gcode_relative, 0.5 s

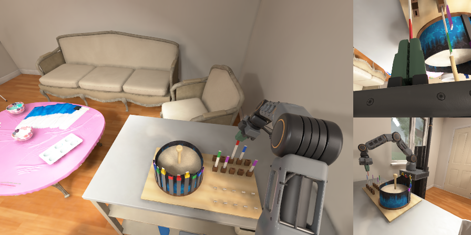R 589 -36 983, 1 33 -95, -100 1 -1, 1. Base. Camera 23 180 1574, 74 12 -66, 16 -99 0

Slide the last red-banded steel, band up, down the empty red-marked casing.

G91 G1 X-18.4 Y39.1 Z93.1 A0.5 B0.0 C-1.4 S0.0
